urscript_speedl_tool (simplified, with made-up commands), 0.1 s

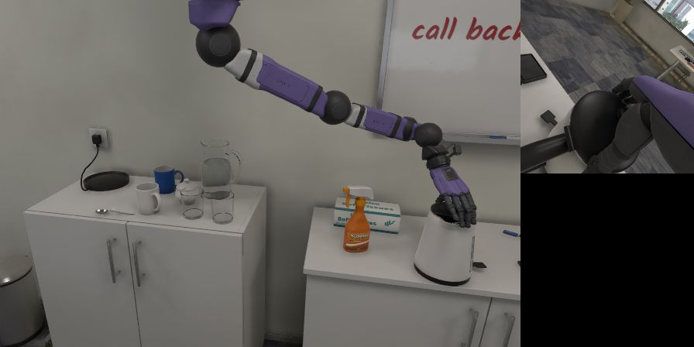R 559 484 999, 13 99 3, 21 0 -98, 93, tips 15 -26 114, 21 115 112, 4 114 118, -12 114 115, -29 111 92. Base. Camera 607, 0 35 94, 100 -1 0

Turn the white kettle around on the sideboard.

speedl(in_tool([0.000, 0.000, 0.000, 0.00, 0.00, 0.00]), a=5)
rq_move(0)
set_thumb([0.000, 0.000, 0.000])
set_index([0.000, -0.014, 0.008])
set_middle([0.000, -0.019, 0.008])
set_ring([0.000, 0.023, -0.016])
set_little([-0.001, -0.018, 0.007])
set_base([0.000, 0.000, 0.00])
